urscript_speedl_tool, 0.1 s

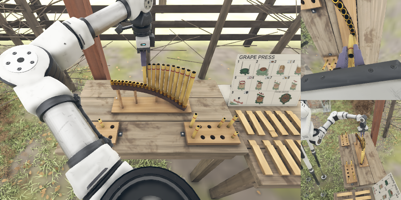R -30 346 524, 1 100 0, -10 0 99, 15. Base. Head 0 49. Camera 630, 0 75 66, 100 0 0

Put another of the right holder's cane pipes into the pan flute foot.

speedl(in_tool([0.000, 0.006, 0.003, 0.00, 0.00, 0.00]), a=5)
rq_move(254)
set_base([0.000, 0.000, 0.00])
set_head([0.00, 0.00])
